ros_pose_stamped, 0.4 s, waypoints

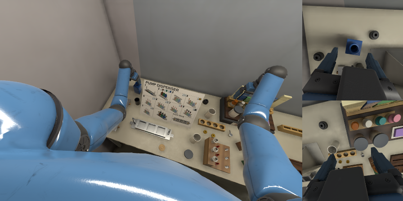R 664 -425 1057, 0 0 -100, 0 -100 0, 94. L 659 341 966, 31 -5 -95, -16 -99 0, 76. Base. Head 18 58. Camera 96 21 1688, 50 16 -85, 31 -95 0
right_pose: {position: {x: 0.6644, y: -0.4250, z: 1.0575}, orientation: {x: 1.000, y: 0.000, z: 0.000, w: 0.000}}
right_gripper: {position: 0.0940}
left_pose: {position: {x: 0.6594, y: 0.3408, z: 0.9656}, orientation: {x: 0.984, y: -0.080, z: 0.156, w: 0.013}}
left_gripper: {position: 0.0760}
base: {forward: 0.0000, left: 0.0000, turn_left: 0.000}
head: {pan: 0.312, tilt: 1.018}

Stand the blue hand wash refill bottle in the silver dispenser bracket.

right_pose: {position: {x: 0.6639, y: -0.4250, z: 1.0577}, orientation: {x: 1.000, y: 0.000, z: 0.000, w: 0.000}}
left_pose: {position: {x: 0.6787, y: 0.3316, z: 0.9647}, orientation: {x: 0.981, y: -0.085, z: 0.175, w: 0.014}}
base: {forward: -0.0001, left: -0.0002, turn_left: 0.000}
